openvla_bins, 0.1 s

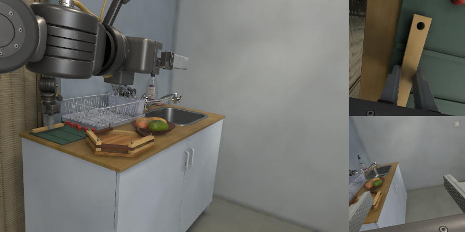R -39 -102 501, 41 -9 91, 90 19 -39, 110. L -626 51 1386, -9 97 24, 87 19 -45, 20. Base. Camera 1311, 9 -97 -24

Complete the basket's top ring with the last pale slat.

128 128 128 128 128 128 255 129 123 127 128 128 128 0 128 128 128
